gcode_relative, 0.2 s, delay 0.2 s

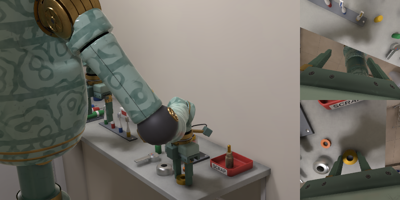R 354 -232 15, 0 0 -100, -17 -99 0, 43. L 357 171 128, 0 0 -100, 0 -100 0, 110. Base. Camera -538 -1107 669, 63 71 -31, 73 -68 -7

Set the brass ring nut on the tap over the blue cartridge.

T1 G91 G1 X3.2 Y1.2 Z41.8 A0.0 B-0.2 C4.6 S33.0
